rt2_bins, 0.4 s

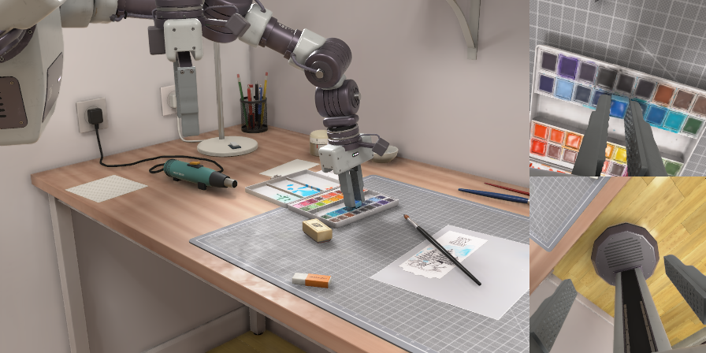R 308 -17 295, 0 0 -100, 0 -100 0, 104. L 654 276 17, 16 -4 -99, -87 -49 -11, 17. Camera 258 -948 511, 16 93 -32, 98 -18 -3

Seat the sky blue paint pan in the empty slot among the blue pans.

0 128 128 128 128 128 128 0 126 129 125 130 132 128 224
